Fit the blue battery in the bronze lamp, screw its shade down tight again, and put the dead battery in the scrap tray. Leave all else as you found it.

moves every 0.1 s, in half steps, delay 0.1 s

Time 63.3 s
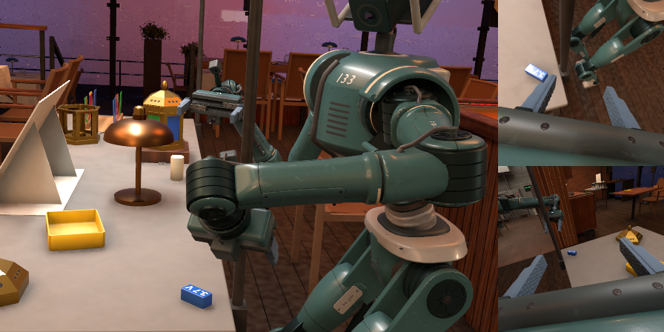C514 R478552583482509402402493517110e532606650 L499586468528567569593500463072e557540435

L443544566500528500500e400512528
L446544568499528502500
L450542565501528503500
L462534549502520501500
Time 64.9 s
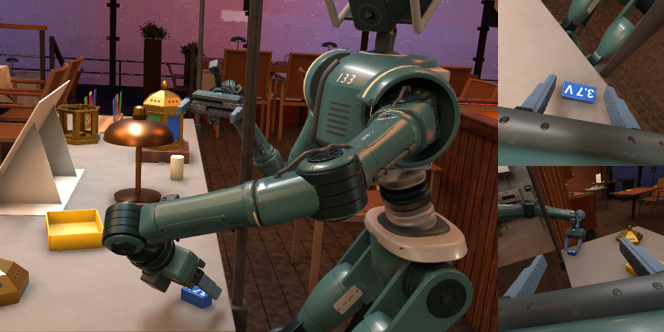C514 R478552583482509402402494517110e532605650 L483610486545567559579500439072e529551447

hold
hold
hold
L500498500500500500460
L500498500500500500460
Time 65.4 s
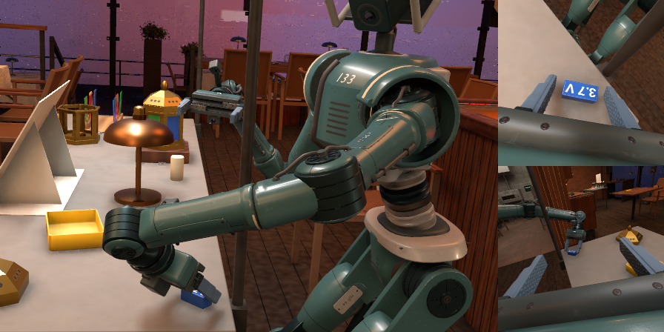C514 R478552583482509402402493517110e532605650 L483611487545567559579500439068e529551447

L500500500500500500460
L500500500500500500460
L500500500500500500460
L500500500500500500490
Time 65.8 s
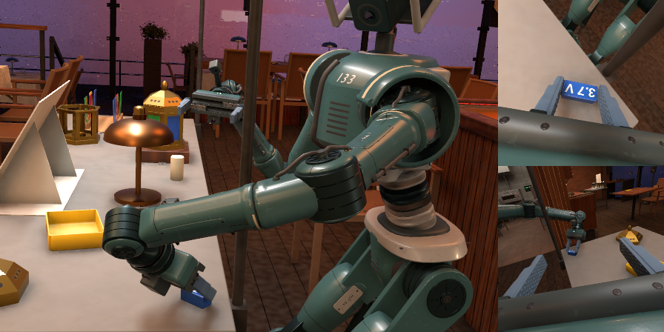C514 R478552583482509402402494517110e532605650 L483611487545567559579500439051e529551447

L500500500500500500490
L500500500500500500490
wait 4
L504478498
R500500500501500498460 L510456492500496500500
R496498502510504495460 L531448477500484500500
R492498502520508491460 L556452459501474498500
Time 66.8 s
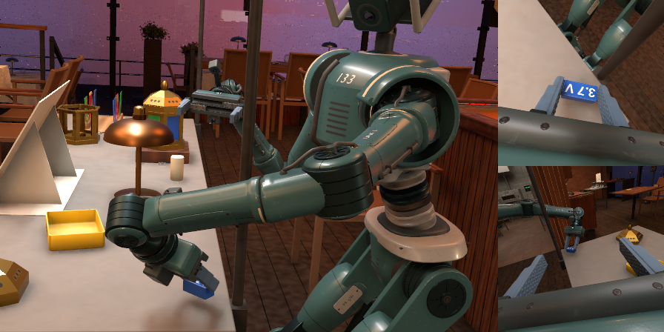C514 R478552583482512402402495518100e531604652 L486604484542567561582500443051e535548443

R490496501526510488464 L569454449501468498500
R489498503530510486500 L572454448500464500500
R487498506531510484500 L573456447500464500500
R489496507531510484500 L572456446501466498500
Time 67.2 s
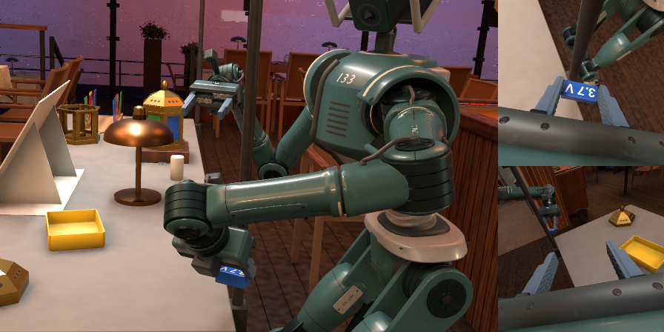C514 R475551583477535409403500524064e519595659 L502594473524567570594500467051e561541434

R489496507531512484500 L572456446501466498500
R489496507531512484500 L572456446501466498500
R489496507531510484500 L572456446500466500500e614478514
R490496505530510486500 L572456446500468500500e608486523
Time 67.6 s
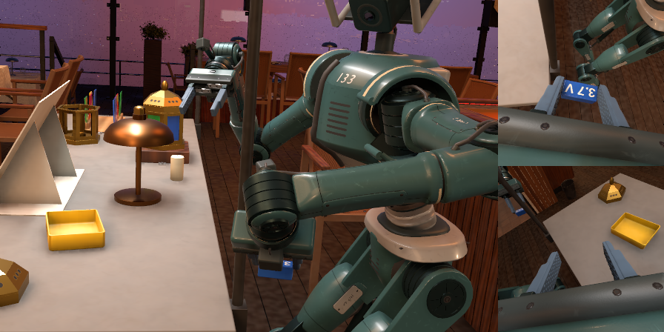C514 R473550585476558422406505533064e506582663 L518584461505567574600500492051e587535435

R491496506530512486500e452432505 L569458446501468498500
R490494508531512484500e457422513 L561462451501470498500
R489494510531510484500e460420511 L547472463500478500500
R490494508531510484500e465422504 L528482477500488500500
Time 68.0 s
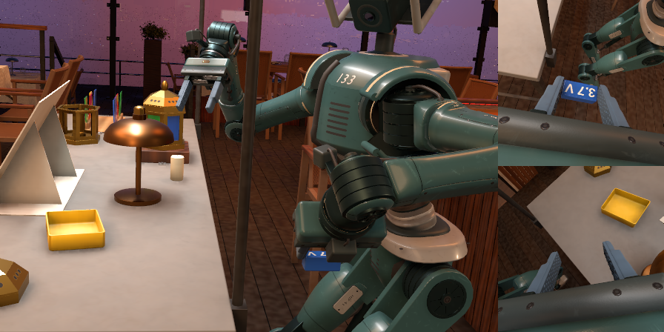C514 R471549586478577440410507542064e496566664 L531576452489567574599500514051e605533441

R490494508531510484500e467426496 L511492490
R490492508530510486500e472428492 L502498497500498500500
R492492509530510486500e476432490
R494492510530512486500e477434481
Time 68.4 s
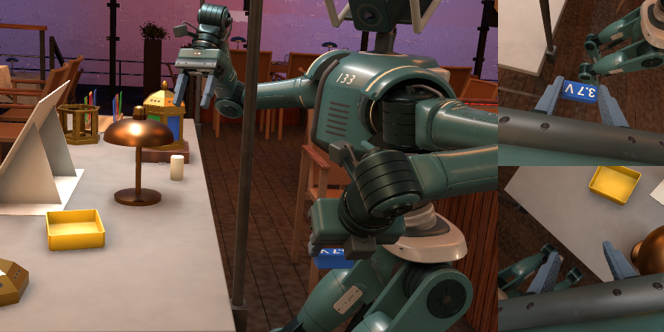C514 R469548588484591461414506551064e490550662 L533575450487567573599500517051e607532442

R492492509531512484500e479436480
R493492507531510484500e481438477
R493490507530510486500e490430482 Le498498499
R494490510528510485500e497420489
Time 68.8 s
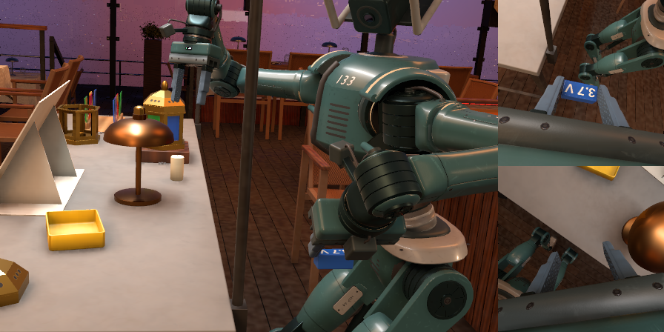C514 R467546590493599485419503559064e486535658 L533575450487567573599500517051e607533442

R494490510525510487500e503424492
R496492507520514491500e505436492
R498494503510546495500e517428503
R499498502504580498500e530418516
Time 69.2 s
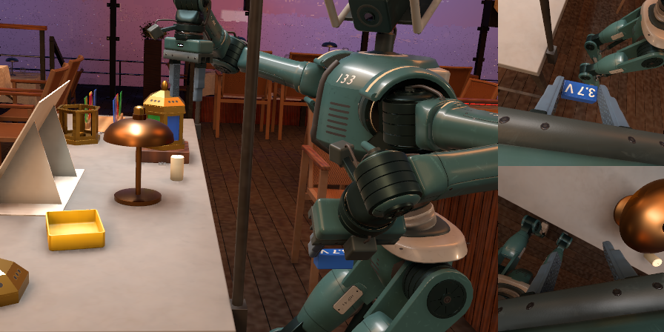C514 R466545591500600500431500573064e488519657 L533575450487567573599500517051e607532442

R499500502500596500500e538416519
R499500502499598502500
R499500502499598502500e516470505
R500500500497598501500
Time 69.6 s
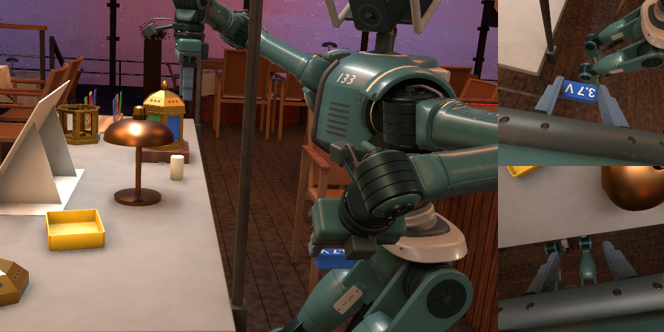C514 R466545591500600500497500600064e494507659 L533575450487567573599500517051e607532442

R500498500499600502500
R500500500500598500500
R500500500500598500500
R500500500500600500500e511480497
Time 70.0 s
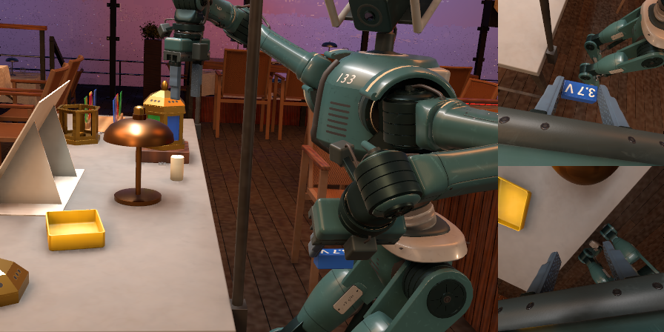C514 R466544591500600500566500575064e495503659 L533575450487567573599500517051e607532442

R500500500500600500500
R500500500499592502500
R500500500499556502500
R500500500500520500500
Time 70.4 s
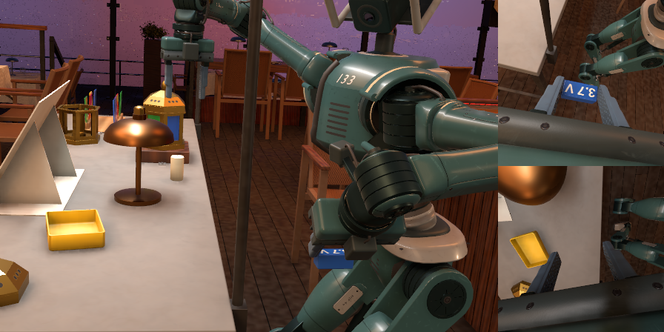C514 R466544591499600500597501523064e497500659 L533575450487567573599500517051e607532442

hold
hold
hold
B500498501
B501494503
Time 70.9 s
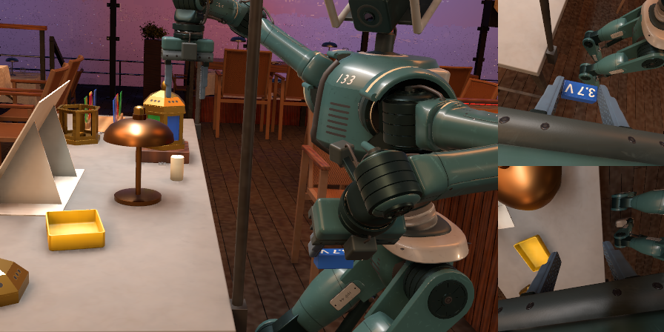C514 R466544591500600500598500521064e497500659 L533575450487567573599500517051e607532442

B502489506
B503485509
B503482511
B504478513
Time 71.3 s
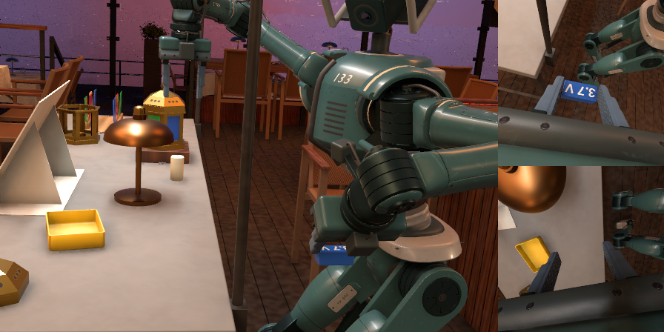C514 R464545594500600500597500524064e493500663 L534575455485567573598500519051e608532449

B504475515
B505472516
B505469518
B506467519
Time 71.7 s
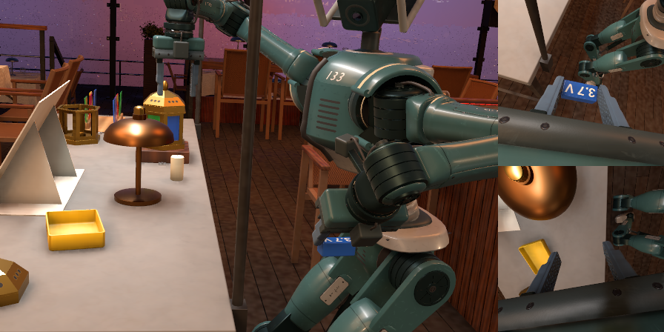C514 R459544600500600500596500529064e485500670 L536575465482567572597500524051e610532462

B506465521
B507464521
B507462522
B507462522
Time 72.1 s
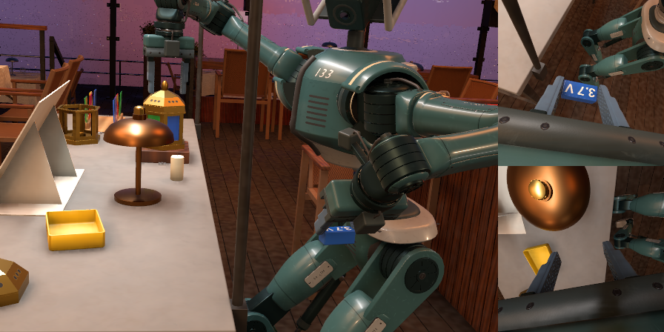C514 R452544608500600500594500535064e473500680 L538575478477567571595500530051e612532480

B507462522
B507463522
B506464521
B506466520
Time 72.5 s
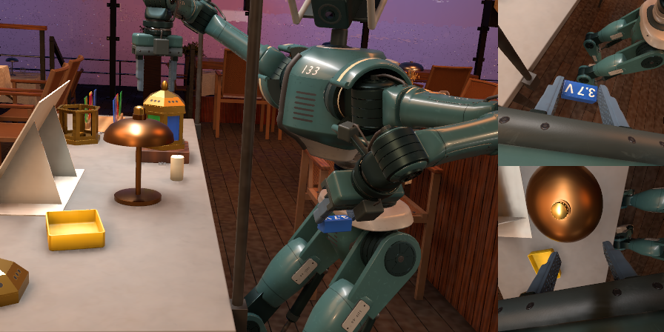C514 R445545615500600500592500540064e464500686 L539575490473567570593500536051e613532494

B506467519
B506470518
B505473516
B504476514
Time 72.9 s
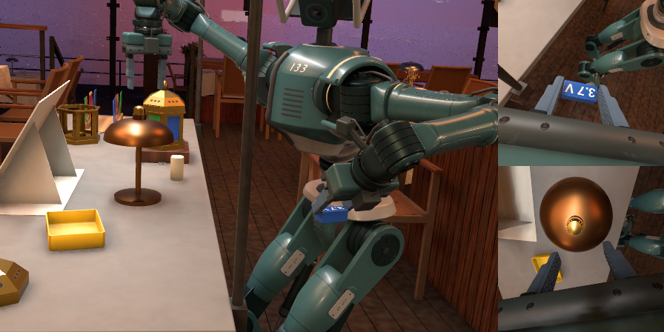C514 R438545621500600500589500546064e451500695 L539575502469567568591500542051e612532513

B503479512
B503482510
B502486508
B502491506
